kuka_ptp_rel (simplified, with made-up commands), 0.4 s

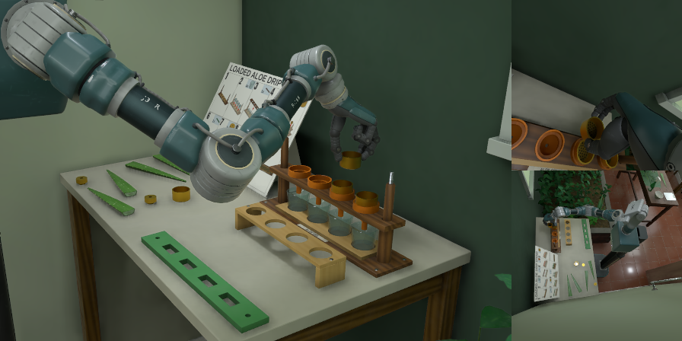R joints 47 34 -36 92 30 -84 37, 649 -200 183, 0 -1 -100, 99 -13 0, 39, tips 15 17 124, 24 70 125, 6 72 125, -10 42 56, -22 42 51. Torso joints 769. Base. Camera -91 -1174 595, 43 83 -35, 89 -46 1

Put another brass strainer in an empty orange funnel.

PTP_REL {A1 -4.41, A2 0.35, A3 -1.35, A4 7.67, A5 2.68, A6 2.33, A7 -4.21}
GRIP(24.1)
